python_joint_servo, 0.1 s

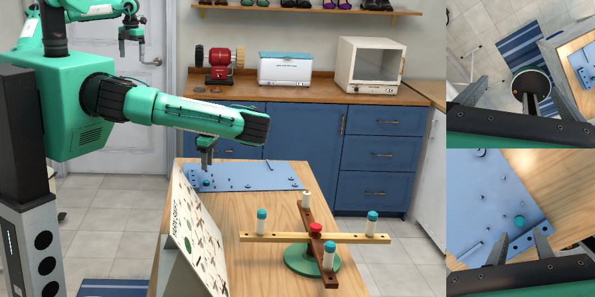R joints 73 55 -90 116 -105 81 -45, 482 -242 95, 0 0 -100, -95 -30 0, 42. L joints 121 43 -102 96 -67 98 -129, 569 252 430, 0 0 -100, 0 -100 0, 110. Torso joints 728. Base. Camera -814 -1265 818, 75 55 -37, 60 -80 4
right.servo_j([1.266, 0.966, -1.579, 2.031, -1.830, 1.416, -0.787])
right.gripper.move(0.042)
left.servo_j([2.110, 0.757, -1.787, 1.671, -1.176, 1.704, -2.245])
left.gripper.move(0.110)
torso.move(0.728)
base.move(0.000, 0.000, 0.000)

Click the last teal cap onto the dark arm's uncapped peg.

right.servo_j([1.261, 0.958, -1.580, 2.025, -1.838, 1.408, -0.785])
